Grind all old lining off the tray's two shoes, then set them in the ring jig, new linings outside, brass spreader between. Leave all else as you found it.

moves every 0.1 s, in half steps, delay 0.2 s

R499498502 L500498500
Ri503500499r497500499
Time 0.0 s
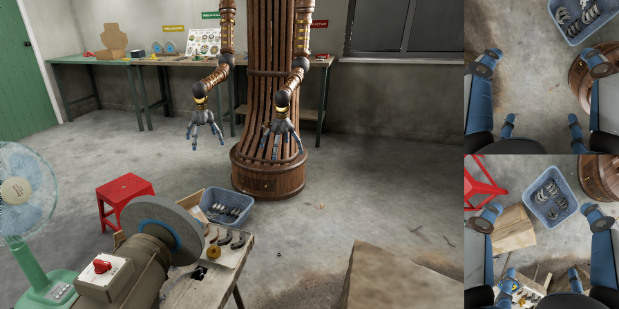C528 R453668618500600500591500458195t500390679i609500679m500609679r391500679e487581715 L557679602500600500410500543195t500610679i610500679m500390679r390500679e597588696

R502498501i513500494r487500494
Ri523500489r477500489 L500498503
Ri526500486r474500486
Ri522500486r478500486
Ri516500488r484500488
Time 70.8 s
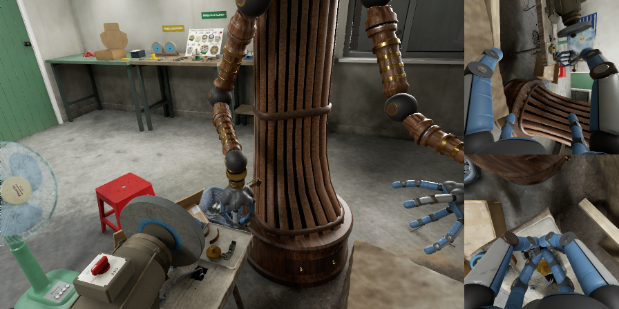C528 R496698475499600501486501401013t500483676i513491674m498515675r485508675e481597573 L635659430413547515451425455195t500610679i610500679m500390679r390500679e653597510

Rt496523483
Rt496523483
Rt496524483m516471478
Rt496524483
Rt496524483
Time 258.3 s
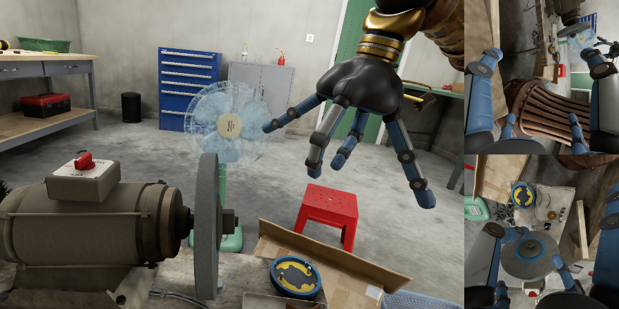C521 R545541353482598500431488429074t500453679i646500657m500547678r357500661e652484394 L552572174489547587442425533195t500610679i610500679m500390679r390500679e634510180

hold
hold
hold
hold
hold
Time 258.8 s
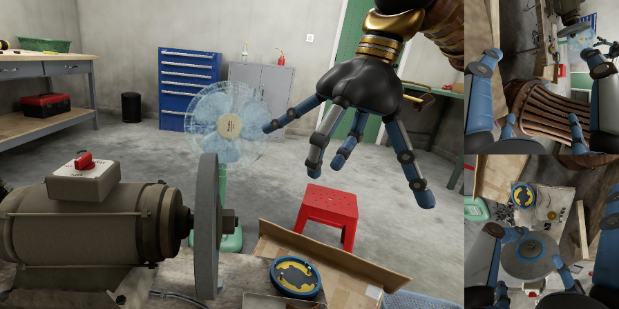C521 R545541353483598500430488429074t500453679i646500657m500547678r357500661e652484394 L552572173489547587442425533195t500610679i610500679m500390679r390500679e634510180

hold
hold
hold
hold
hold
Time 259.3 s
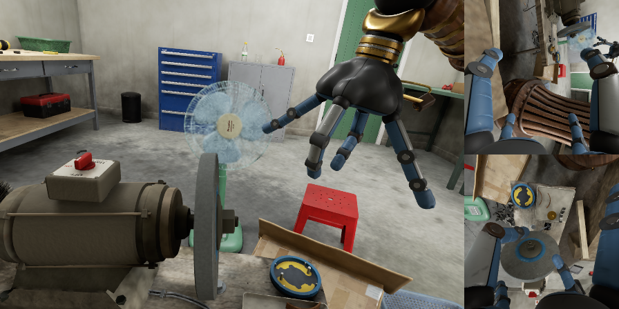C521 R545541353483598500430488429074t500453679i646500657m500547678r357500661e652484394 L552572173489547587442425533195t500610679i610500679m500390679r390500679e634510180

hold
hold
hold
hold
hold
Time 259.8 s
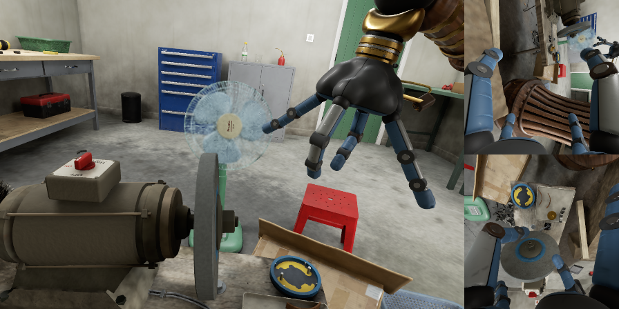C521 R545541353483598500430488429074t500453679i646500657m500547678r357500661e652484394 L552572173489547587442425533195t500610679i610500679m500390679r390500679e634510180

hold
hold
hold
hold
hold
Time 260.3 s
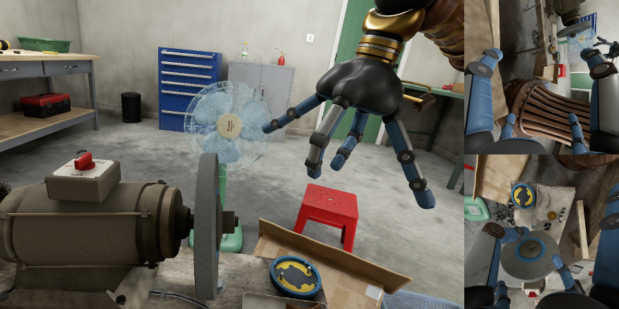C521 R545541353483598500430488429074t500453679i646500657m500547678r357500661e652484394 L552572173489547587442425533195t500610679i610500679m500390679r390500679e634510180

hold
hold
hold
hold
hold
